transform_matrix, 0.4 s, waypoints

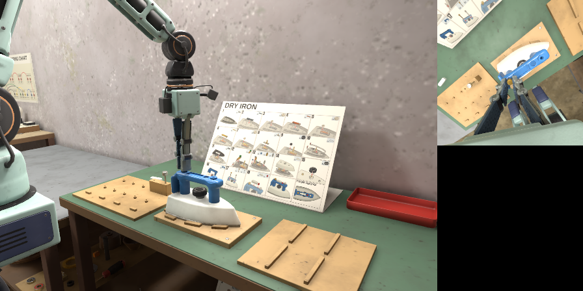R 424 -84 986, 0 0 -100, -34 -94 0, 13. Base. Camera -101 -629 1204, 75 62 -23, 63 -78 -2
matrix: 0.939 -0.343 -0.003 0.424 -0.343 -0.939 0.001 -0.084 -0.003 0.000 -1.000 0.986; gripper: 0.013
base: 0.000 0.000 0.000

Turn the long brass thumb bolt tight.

matrix: 0.269 -0.963 -0.001 0.425 -0.963 -0.269 0.003 -0.083 -0.004 0.000 -1.000 0.986; gripper: 0.000
